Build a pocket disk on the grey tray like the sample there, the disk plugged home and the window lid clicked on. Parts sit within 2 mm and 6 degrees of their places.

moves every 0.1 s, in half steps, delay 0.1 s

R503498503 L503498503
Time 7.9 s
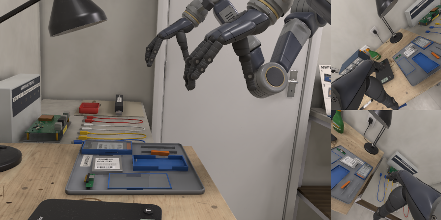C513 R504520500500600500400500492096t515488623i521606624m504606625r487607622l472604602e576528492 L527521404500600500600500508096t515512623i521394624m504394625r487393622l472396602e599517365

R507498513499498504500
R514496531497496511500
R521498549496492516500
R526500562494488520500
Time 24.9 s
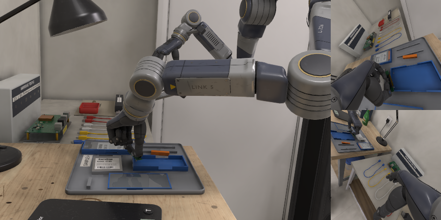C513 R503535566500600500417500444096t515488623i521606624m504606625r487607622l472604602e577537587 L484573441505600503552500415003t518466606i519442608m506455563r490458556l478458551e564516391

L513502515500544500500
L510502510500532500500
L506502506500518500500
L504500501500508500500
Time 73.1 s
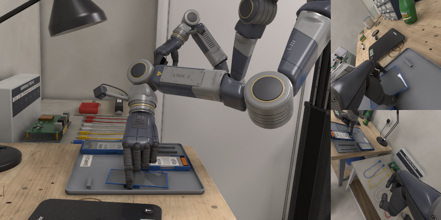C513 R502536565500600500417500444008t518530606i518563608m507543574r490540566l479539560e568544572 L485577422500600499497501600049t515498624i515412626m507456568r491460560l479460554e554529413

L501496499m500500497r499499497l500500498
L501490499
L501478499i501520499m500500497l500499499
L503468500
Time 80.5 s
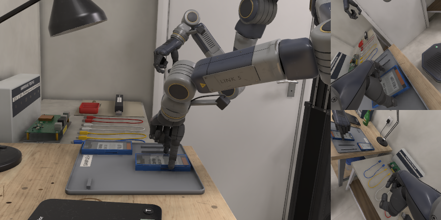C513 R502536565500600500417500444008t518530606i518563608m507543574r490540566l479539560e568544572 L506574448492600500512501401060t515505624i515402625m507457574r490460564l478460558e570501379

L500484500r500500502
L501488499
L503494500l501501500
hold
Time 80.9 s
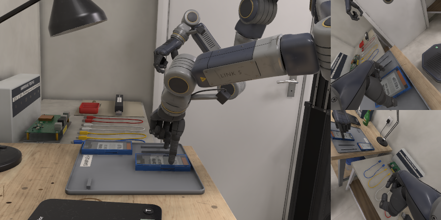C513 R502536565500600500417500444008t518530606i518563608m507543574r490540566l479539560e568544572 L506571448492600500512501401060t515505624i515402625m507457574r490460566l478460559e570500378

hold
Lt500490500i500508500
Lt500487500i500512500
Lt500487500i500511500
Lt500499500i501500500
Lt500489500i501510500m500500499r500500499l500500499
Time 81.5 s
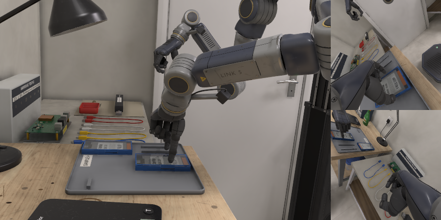C513 R502536565500600500417500444008t518530606i518563608m507543574r490540566l479539560e568544572 L506571448492600500512501401043t515493624i515413625m507457574r490460566l479461560e570499378

Lt500496500i500503500m499500500r500500501l500499500
Li500504500r500500501
Lt500493499i500507499r499500500
Lt500501500i500501500r500500499
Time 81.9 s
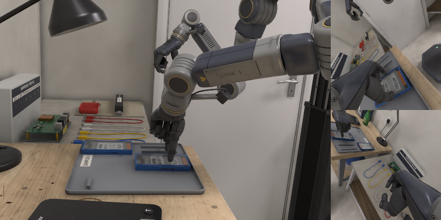C513 R502536565500600500417500444008t518530606i518563608m507543574r490540566l479539560e568544572 L506571448492600500512501401035t515487624i515418626m506457574r490460566l479461559e570499378

Lt500501500r500500499l500501500
hold
hold
hold
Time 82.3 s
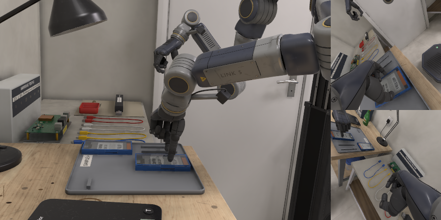C513 R502536565500600500417500444008t518530606i518563608m507543574r490540566l479539560e568544572 L506571448492600500512501401034t515487624i515419626m506457574r490460566l479461560e570499378

L487504499501504490500
L475508497503506483500r500500501
L480510500503504489500e466502517
L494508500
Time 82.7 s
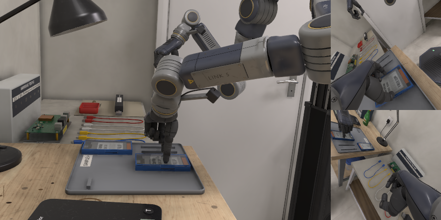C513 R502536565500600500417500444008t518530606i518563608m507543574r490540566l479539560e568544572 L503572448499600501509501400034t515487624i515419626m506457574r490460566l478461560e565501381

L501508499
L504510499
L504516499
L501522499
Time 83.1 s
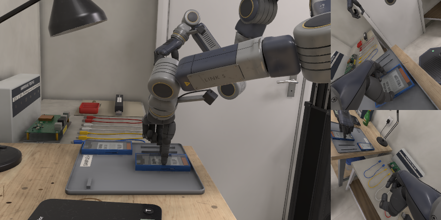C513 R503535565500600500417500444008t518530606i518563608m507543574r490540566l479539560e568544572 L503573448500600501509501400035t515488624i515419626m506457574r490460566l478461560e564500381

L501526499
L503528497t500500501
L503528494t500499501
hold
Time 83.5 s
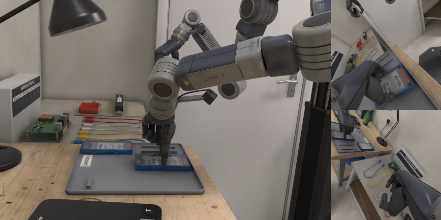C513 R503536565500600500417500444008t518530606i518563608m507543574r490540566l479539560e568544571 L502573449499600500509500400036t515489624i515420625m506457574r490460566l478461560e563500382

hold
L503518494t500498502
L504504496i500498500
L504490496t500498501
L504476496t500504500i500495500
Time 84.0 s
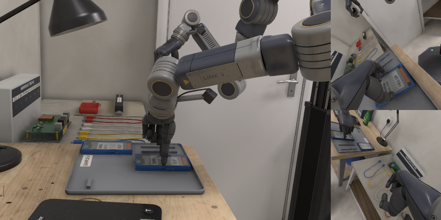C513 R503536565500600500417500444008t518530606i518563608m507543574r490540566l479539560e568544572 L502573448500600499509499400035t515488625i515419626m506457574r490460566l478461560e563500382

L508464491t500514499i500487500e510480487
L518458484t500522499i500483500
L525444472t500519498i500485499
L530432462i500490498
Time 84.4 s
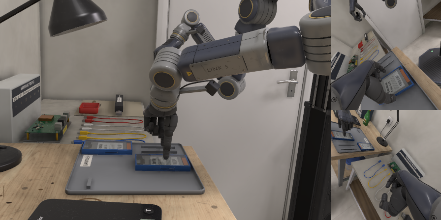C513 R502536565500600500417500444008t518530606i518563608m507543574r490540566l479539560e568544572 L504566446500600501509501400053t515499625i515406626m506457574r490460566l478461560e566497379

L534432452e547464473
L538438450e551462474
L534452455t500501500i500499500e544470481
L530466462
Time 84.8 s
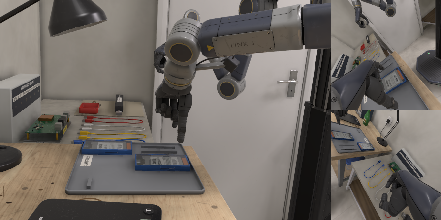C513 R502536565500600500417500444008t518530606i518563608m507543574r490540566l479539560e568544572 L511552436499600502509502400068t515510623i515396624m506457574r490460566l478461560e577489373

L521480473
L513490484
hold
L503500500
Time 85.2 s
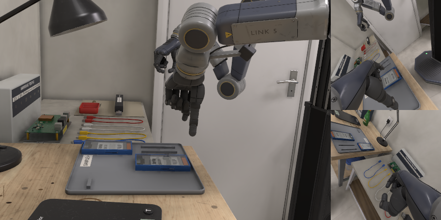C513 R502535565500600500417500444008t518530606i518563608m507543574r490540566l479539560e568544572 L516547430499600502509502400069t515511624i515396624m506457574r490460566l478461560e584486371

L503500500
hold
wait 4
L500500503
hold
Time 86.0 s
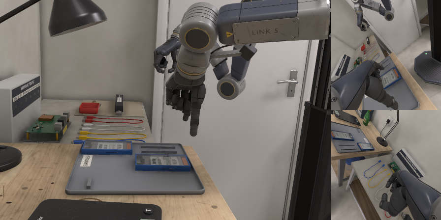C513 R502536565500600500417500444008t518530606i518563608m507543574r490540566l479539560e568544572 L516547430500600502509502400069t515511624i515396624m506457574r490460566l478461560e584486371

hold
hold
hold
hold
